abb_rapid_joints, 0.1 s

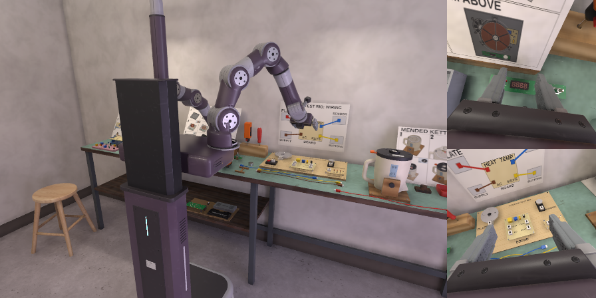R joints 38 17 30 103 131 35 26, 527 -431 291, 84 -11 -53, -14 -99 0, 94. L joints -11 54 43 44 -99 7 -72, 674 92 70, 65 -1 -76, -1 -100 0, 52. Torso joints 718. Base. Camera -832 -630 575, 86 42 -29, 44 -90 -1
T_ROB_R: MoveAbsJ [37.9,17.0,29.6,103.2,131.3,34.6,26.4], vmax, fine, tool0;
T_ROB_R: g_MoveTo 94.0;
T_ROB_L: MoveAbsJ [-11.4,53.8,43.1,44.3,-98.8,6.9,-72.4], vmax, fine, tool0;
T_ROB_L: g_MoveTo 51.6;
Set_torso [717.6];
Set_base [0.0,0.0,0.0];

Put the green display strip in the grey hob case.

T_ROB_L: MoveAbsJ [-11.6,57.2,44.9,39.2,-99.7,7.1,-71.3], vmax, fine, tool0;
Set_base [-0.1,0.2,0.0];
